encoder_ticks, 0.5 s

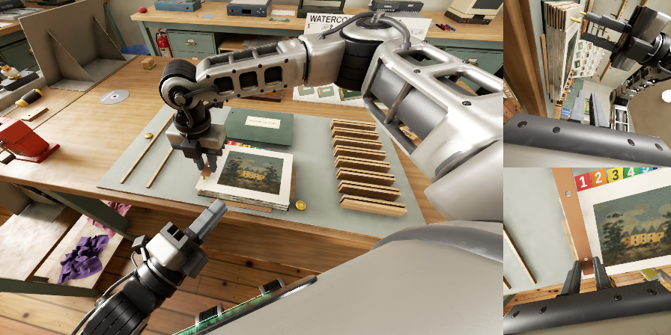R joints 91 18 -97 97 -90 83 110, 415 -17 80, 0 0 -100, -52 -85 0, 23. L joints -15 38 -46 136 -1 -6 -72, 277 -18 108, 56 -83 3, 3 6 100, 10. Torso joints 429. Base. Head -20 52. Camera 111 -26 435, 58 -21 -79, -34 -94 0
3080,2250,942,3147,1020,2990,3301,23,1879,2480,1527,3596,2038,1982,1227,10,429,0,0,2048,1820,2639

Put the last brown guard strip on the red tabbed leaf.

3083,2232,937,3155,1022,2986,3325,0,1879,2480,1527,3594,2038,1984,1227,10,430,0,0,2048,1820,2639
